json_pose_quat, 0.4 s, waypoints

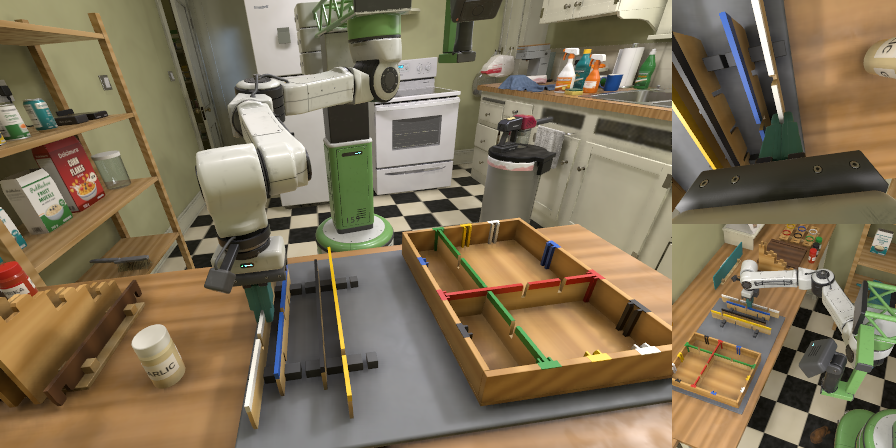R 861 -364 905, 0 -1 -100, -11 -99 0, 4. Base. Camera 1243 -296 1247, -87 14 -47, 20 98 -8
{"arm": {"position": [0.861, -0.364, 0.905], "rotation": [0.002, 0.998, -0.055, 0.002], "gripper": 0.004}, "base": [0.000, 0.000, 0.000]}

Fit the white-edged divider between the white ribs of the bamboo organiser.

{"arm": {"position": [0.861, -0.359, 0.990], "rotation": [0.001, 0.998, -0.070, 0.001], "gripper": 0.000}}
